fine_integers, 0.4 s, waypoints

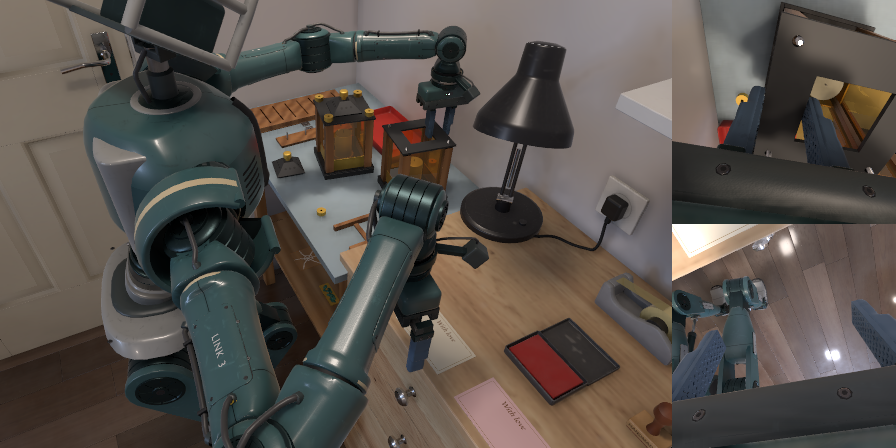R 269 -349 1033, 0 -1 -100, 0 -100 1, 110. L 607 204 953, -1 0 -100, -100 0 1, 33. Base. Camera 64 -730 1597, 22 71 -67, 95 -30 0
26931,-34867,103261,31359,22,-69,11000,60737,20433,95334,22118,-22162,-97,3349,0,0,0

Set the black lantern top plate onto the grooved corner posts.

26919,-34864,103297,31359,23,-65,11000,60450,20125,95374,22100,-22215,-73,2363,2,6,0
